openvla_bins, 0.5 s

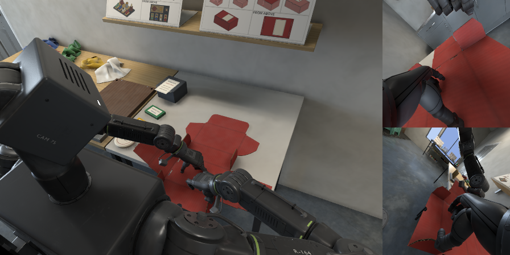R 26 217 837, -5 62 78, -77 -52 36, 28, tips 13 11 91, 13 67 92, 5 37 63, -8 34 56, -18 33 50. L 17 175 990, 10 72 68, -98 -6 21, 63, tips 11 14 101, 13 -87 104, 5 -36 62, -8 -34 56, -18 -33 50. Base. Camera 817, -8 -72 -69

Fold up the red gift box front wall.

101 157 152 152 165 187 90 128 128 128 128 128 128 128 128 128 128 128 128 128 128 128 128 128 128 128 128 128 153 126 128 128 128 128 128 128 128 128 128 128 128 128 128 128 128 128 128
